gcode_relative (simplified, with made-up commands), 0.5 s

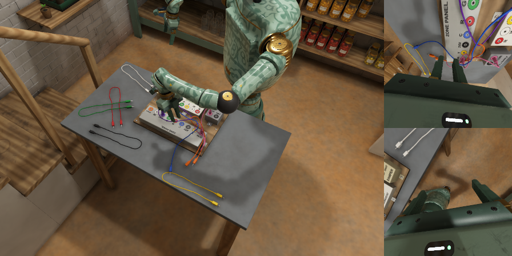R 387 -312 198, 21 -1 -98, -1 -100 1, 110. L 513 226 164, -15 30 -94, -91 -42 1, 23. Base. Camera 706 1003 1195, -19 -55 -81, -94 33 0

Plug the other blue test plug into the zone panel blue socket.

T2 G91 G1 X42.5 Y80.8 Z-25.8 A20.3 B8.2 C-28.3 S22.8
